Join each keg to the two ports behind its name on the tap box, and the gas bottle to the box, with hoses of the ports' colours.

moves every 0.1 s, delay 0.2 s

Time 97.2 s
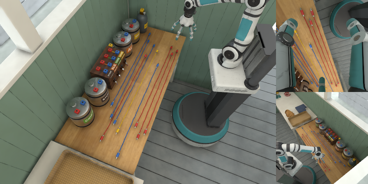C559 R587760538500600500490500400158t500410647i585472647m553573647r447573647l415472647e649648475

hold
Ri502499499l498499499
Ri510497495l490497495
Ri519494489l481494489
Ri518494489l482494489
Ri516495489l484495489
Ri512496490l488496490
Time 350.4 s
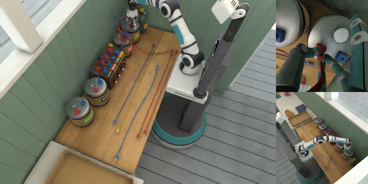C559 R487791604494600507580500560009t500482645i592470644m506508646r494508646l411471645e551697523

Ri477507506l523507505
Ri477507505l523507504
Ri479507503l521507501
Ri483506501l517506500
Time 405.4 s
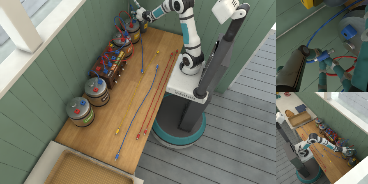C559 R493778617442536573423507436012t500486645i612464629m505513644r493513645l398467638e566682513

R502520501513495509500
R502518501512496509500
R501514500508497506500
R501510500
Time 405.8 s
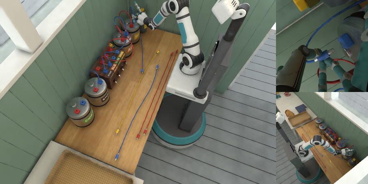C559 R493786618434515574427510433012t500486645i612464629m504513644r493513645l398467638e562693525

R501506499
R501504499
R501504499
R501505499
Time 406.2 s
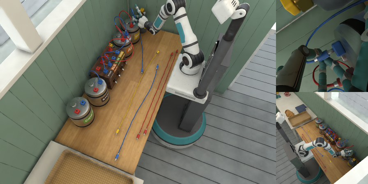C559 R493789619432509573428510432012t500486645i612464629m504513644r493513645l398467638e561696528

hold
hold
hold
hold
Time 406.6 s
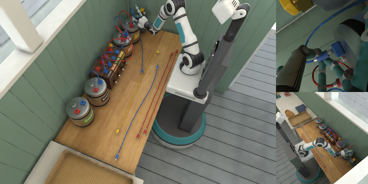C559 R493790619432508573428511432012t500486645i612464629m503513644r492512645l398467638e560697529

hold
R501495499495502496500
R501486499491504493500
R500475498489505491500
R501470498488505490500
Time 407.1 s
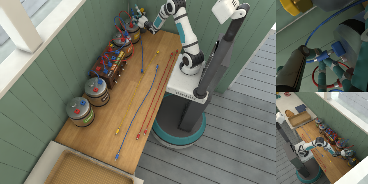C559 R493789619434514574427510433012t500486645i612464629m503513644r492512645l398467638e561695527

R502471496490504491500
R502476495492503493500
R502486496495502496500
R501494498
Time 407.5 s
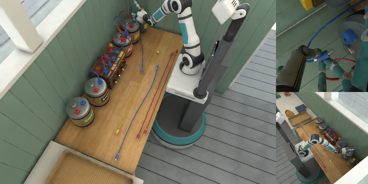C559 R494779618442533574424510436012t500486645i612464629m503513644r492512645l398467638e566683515

hold
hold
hold
hold
hold
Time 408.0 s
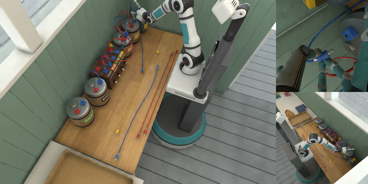C559 R494776617444537574423510437012t500486645i612464629m503513644r492512645l398467638e567680511

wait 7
R501505500504500503500
R500512501509500505500
R500519501512499507500
R500520501513499508500
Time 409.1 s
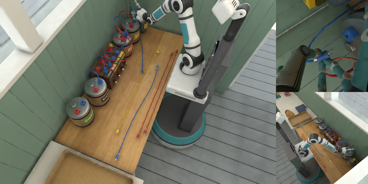C559 R494778618443532575423510437012t500486645i612464629m503513644r492512645l398467638e567681512

R501520501513499509500
R501518501512499508500
R501515500508500505500
R501510499503500502500
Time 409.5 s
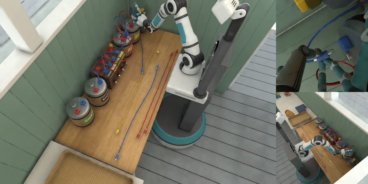C559 R493786618439512578423513438012t500486645i612464629m503513644r492512645l398467638e561691522

R501506499
R501506499
R500506499
R499505499
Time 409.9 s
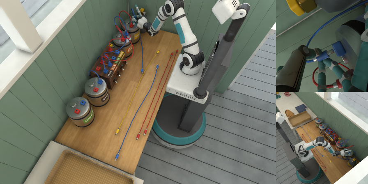C559 R494790619438506579423513438012t500485646i612464629m502512643r491511645l398467638e558697527

R499505499
hold
hold
hold
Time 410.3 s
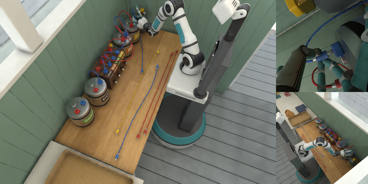C559 R494790618438506578423514438012t500485646i612464629m501512643r490511645l398467638e558697528

hold
hold
hold
R498495500496502497500
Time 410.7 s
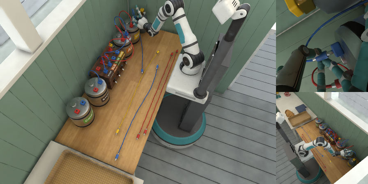C559 R494790618438506578423514438012t500485646i612464629m500512643r489510645l398467638e558697528

R498486500491502494500
R499475500488503491500
R501470498487503490500
R503471495489502492500
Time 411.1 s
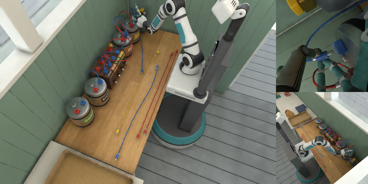C559 R493787619440516578423513438012t500485646i612464629m500512643r490510645l398467638e559693524

R503476493492502494500
R503486495
R501494498499500499500
hold
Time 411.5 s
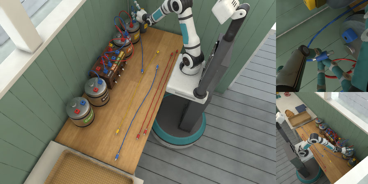C559 R494777617445533577422513439012t500485646i612464629m500512643r490510645l398467638e566682512

hold
R501499500500500500500
hold
hold
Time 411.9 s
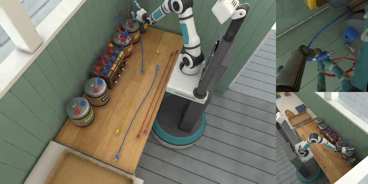C559 R494777617445534577422513439012t500485646i612464629m500512643r490510645l398467638e566681511

hold
R501499499
hold
hold
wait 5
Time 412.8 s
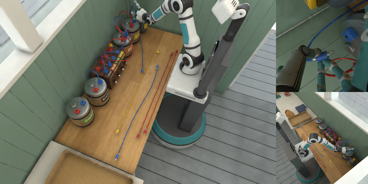C559 R494777617445534577422513439012t500485646i612464629m500512643r490510645l398467638e566681511

hold
hold
R501500500501500500500
R500505501505500502500
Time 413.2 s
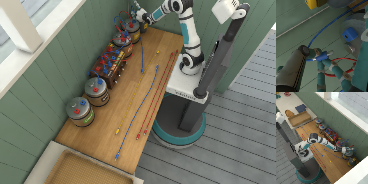C559 R494777617445534577422513439012t500485646i612464629m500512643r489510645l398467638e566681511

R499511501509500504500
R499517502513501506500
R499519502516501507500
R499519502516501507500
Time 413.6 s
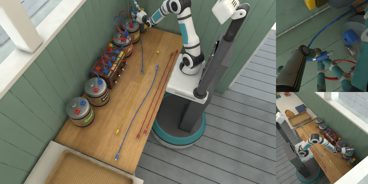C559 R493781618444522580421516441012t500485646i612464629m500512643r489510645l398467638e562686516

R499517502514501506500
R500512500509501504500
R501508499
R501506499
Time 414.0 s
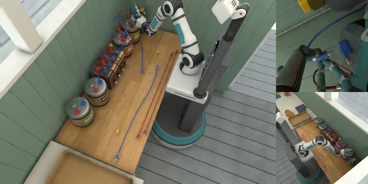C559 R493788619445503583419521445012t500485646i612464629m500512643r489510645l398467638e555697526

R500509499
R500510499
R501511499
R501512498
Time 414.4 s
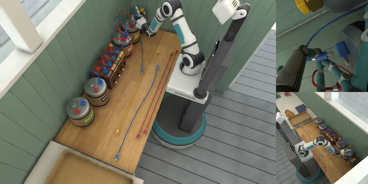C559 R493788619445502583419519445013t500485646i612464629m496512642r486509645l398467638e555698527

R500512498
hold
hold
hold
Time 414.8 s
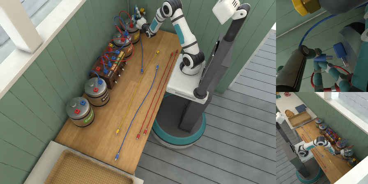C559 R493789619445502583418519445016t500486646i612464629m490510639r481504644l398467638e555698527

hold
hold
hold
hold
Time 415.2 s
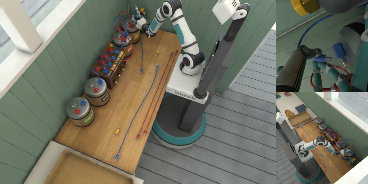C559 R493790619445503583419519445017t500486646i612464629m488510638r479503643l398467638e555699527

hold
hold
hold
hold
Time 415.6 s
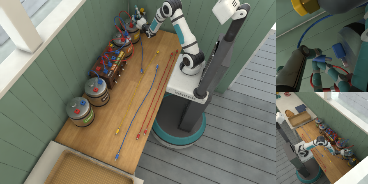C559 R493790619445503583419519445018t500486646i612464629m488509638r479503643l398467638e555699527

hold
hold
hold
hold
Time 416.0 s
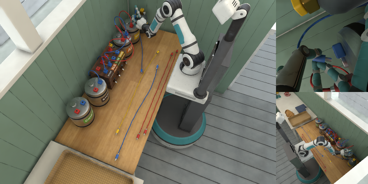C559 R493790619445503583419519445018t500486645i612464629m487509638r479502643l398467638e555699527

hold
hold
hold
hold
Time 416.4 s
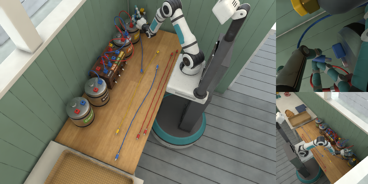C559 R493790619445503583419519445018t500486645i612464629m487509637r478502643l398467638e555699527

hold
hold
hold
hold
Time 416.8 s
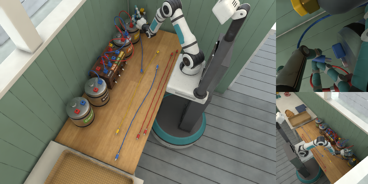C559 R493790619444502583419519445019t500486645i612464629m487509637r478502643l398467638e555699527

hold
hold
hold
hold
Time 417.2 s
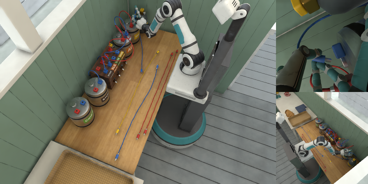C559 R493790619444502583419519445019t500487645i612464629m486509637r478501643l398467638e555699527

hold
hold
hold
hold
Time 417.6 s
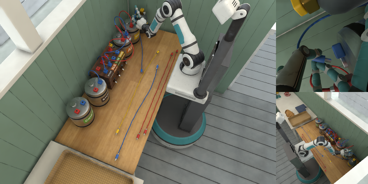C559 R493790619444502583419519445019t500487645i612464629m486509637r477501643l398467638e554699527

hold
hold
hold
hold
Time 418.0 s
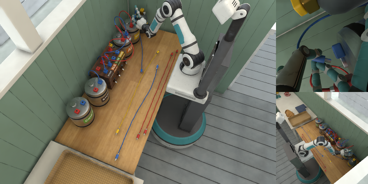C559 R493790619444502583419519445019t500487645i612464629m486509637r477501642l398467638e554699527

hold
hold
hold
hold
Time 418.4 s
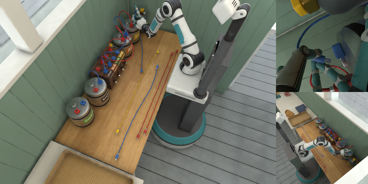C559 R493790619444502583419519445020t500487645i612464629m485509636r477501642l398467638e554699527

hold
hold
hold
R502496496
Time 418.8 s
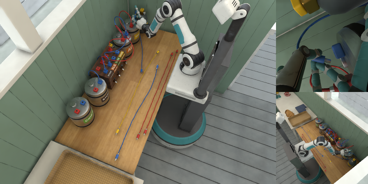C559 R493790619444502583419519445020t500487645i612464629m485509636r477500642l398467638e554699527

R504483492
R507461488
R511444484
R514433481m507479489
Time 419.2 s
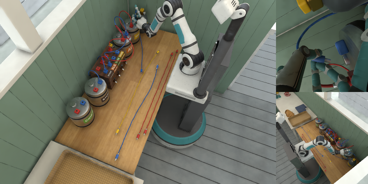C559 R494783616445502583419520445020t500488645i612464629m485508634r476500642l398467638e557693523

R517433480499500499500m508480491
R528450478494502496500
R541471477487504493500m508481492
R550490473482505490500t500531474
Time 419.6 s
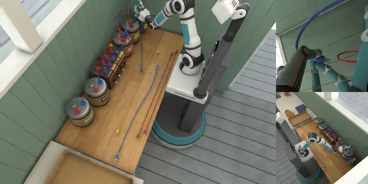C559 R500759609445504583419521445020t500488645i612464629m484508633r476499642l398467638e568679508

R555503468478505487500
R555517463474505485500
R550529459471505484500
R539541459468503482500
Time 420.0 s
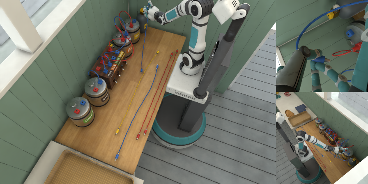C559 R521757597454535581418518446020t500488645i612464629m484508633r476500642l398467638e586668483

R527551462467501482500
R514560468467499482500
R501566473468497482500
R489567479472495484500
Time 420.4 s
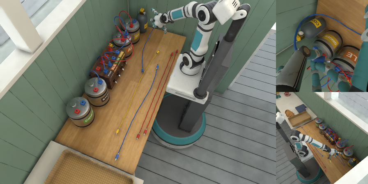C559 R537780577472581552420511440020t500488645i612464629m485508633r476500642l398467638e591667474

R480563484476494486500
R476560487479494487500
R475557490481494488500
R477556492483494489500
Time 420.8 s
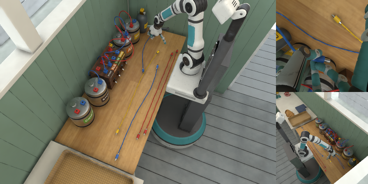C559 R531805569488597521426505432020t500488645i612464629m485508633r476500642l398467638e580670492

R485553495489496493500
R494551497
R500543499
R501534499
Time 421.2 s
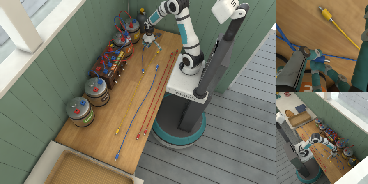C559 R523831566501600500431500427020t500488645i612464629m485508633r476500642l398467638e559687517

R501525500
R500518500500500500500
R501510500
hold
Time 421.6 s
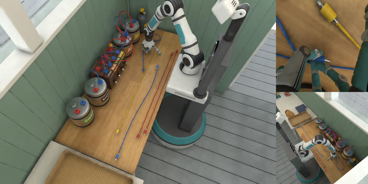C559 R524844566500600500431500427020t500488645i612464629m485508633r476500642l398467638e555694523

R501500499
hold
hold
Rt500527479m503485492r527484481
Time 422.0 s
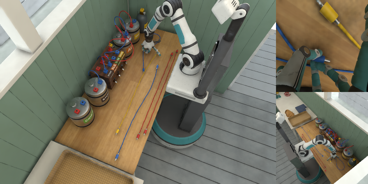C559 R524845566500600500431500427020t500488645i612464629m485508633r476500642l398467638e555695523

Rt500512492m500495497r513494494l499500500
Rt500499500m501500500r501500500
Rm502501501r501502500
Rt500498500m502501501r502502500
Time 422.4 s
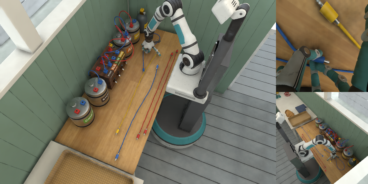C559 R524845566500600500431500427022t500488645i612464629m483508632r473499642l398467639e555695523

Rt500499500m502501501r502502500
Rt500497500m503502501r501502500
Rt500492500m509508505r502509501l499499499
Rt500486500i501500500m520515510r504517502l494498495
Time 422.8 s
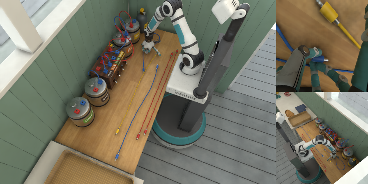C559 R524845566500600500431500427024t500485645i612464629m485510633r473501643l397467638e555695523

Rt500482501m532519513r504521504l492497494
Rt500480500m535523511r501518503l492497493
Rt500485501m527520506r499516502
Rm516509502r497513501l497499497
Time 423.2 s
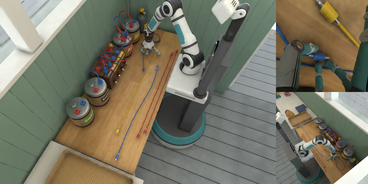C559 R524845566500600500431500427046t500467646i613464629m513527645r478521646l391465633e555695523

Rt500494501m506503500r495512500
Rt500493501m503502500r494511500l499500499
Rt500491500m503505500r494511500l499500499
Rt500489500m505508500r493510500
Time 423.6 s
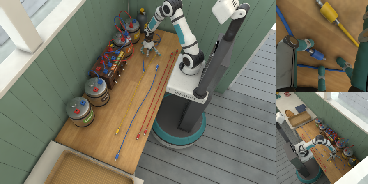C559 R524845566500600500431500427072t500457646i613464629m527537647r474534647l388464630e555695523

Rt500489500m506509500r493510500
Rt500490500m506508500r494509500
Rr497505500
hold
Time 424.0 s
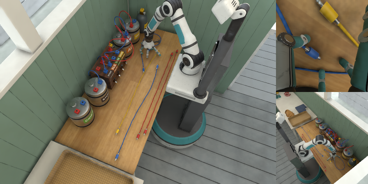C559 R524845566500600500431500427095t500444647i613464629m533545647r467545647l387464629e555695523

hold
hold
hold
R501490500
